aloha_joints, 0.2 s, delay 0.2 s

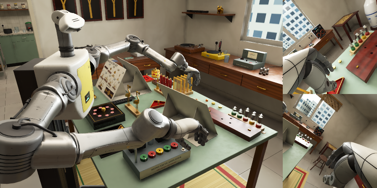R joints 24 97 -41 130 26 -19 66, 575 -347 311, 38 18 -91, 82 38 42, 27, tips 15 29 134, 25 72 136, 6 72 135, -11 73 131. L joints 72 74 -89 93 47 -44 76, 754 448 222, 11 3 -99, -96 -26 -12, 27, tips 15 -29 135, 25 -72 136, 7 -72 135, -11 -73 131. Torso joints 791. Base. Camera 405 -966 784, -2 91 -41, 100 1 -2
[1.251, 1.294, -1.552, 1.632, 0.817, -0.776, 1.333, 0.26, 0.015, -0.029, 0.135, 0.025, -0.072, 0.136, 0.007, -0.072, 0.135, -0.011, -0.073, 0.131, 0.422, 1.701, -0.720, 2.276, 0.462, -0.340, 1.150, 0.26, 0.015, 0.029, 0.134, 0.025, 0.072, 0.136, 0.006, 0.072, 0.135, -0.011, 0.073, 0.131, 0.791, 0.000, 0.000, 0.000]

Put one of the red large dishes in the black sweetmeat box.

[1.101, 1.183, -1.528, 1.347, 0.708, -0.647, 1.400, 0.26, 0.015, -0.029, 0.135, 0.024, -0.072, 0.136, 0.007, -0.072, 0.135, -0.011, -0.073, 0.131, 0.421, 1.701, -0.719, 2.275, 0.460, -0.339, 1.150, 0.26, 0.015, 0.029, 0.134, 0.025, 0.072, 0.136, 0.006, 0.072, 0.135, -0.011, 0.073, 0.131, 0.792, 0.000, 0.000, 0.000]
